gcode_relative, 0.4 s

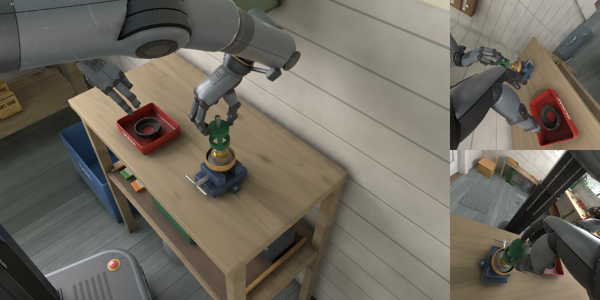R 517 -101 189, 0 -2 -100, -100 9 0, 41, tips 16 17 123, 26 77 125, 6 72 125, -14 43 56. L 343 120 169, 30 14 -94, -41 91 1, 86, tips 17 5 124, 28 -98 125, 6 -98 124, -13 -40 66. Base. Camera 283 -704 788, 26 63 -73, 91 -42 -4

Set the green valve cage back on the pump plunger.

T1 G91 G1 X0.3 Y3.4 Z-24.5 A-1.8 B0.3 C0.0 S25.7
T2 G91 G1 X0.0 Y0.0 Z0.0 A0.0 B0.0 C0.0 S86.9
